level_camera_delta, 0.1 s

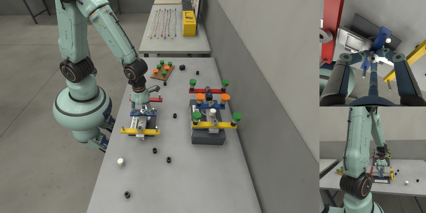R -108 626 561, 0 100 0, -10 0 -99, 18, tips 0 -16 146, 16 9 146, -13 12 146. Base. Camera 723, -2 73 69, 100 3 0

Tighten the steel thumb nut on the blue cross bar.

R501499502500526500510t500531479i462478466m534473467 B500500500
